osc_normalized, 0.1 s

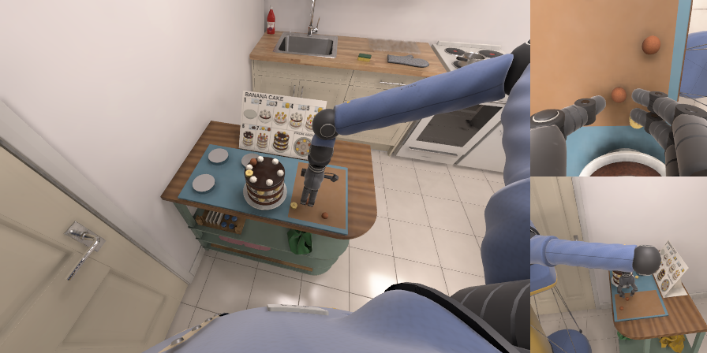R 593 -268 890, 0 -1 -100, -89 45 0, 35, tips 0 -30 177, 15 28 178, -15 28 178. Base. Head -8 51. Camera 132 -17 1634, 62 -8 -78, -14 -99 0

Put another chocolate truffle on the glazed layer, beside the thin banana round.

[0.002, -0.006, -0.042, 0.000, 0.001, 0.007, 0.48, 0.000, -0.006, 0.000, 0.000, 0.014, 0.007, 0.000, 0.007, 0.000, 0.000, 0.000, 0.000, 0.000, 0.000]
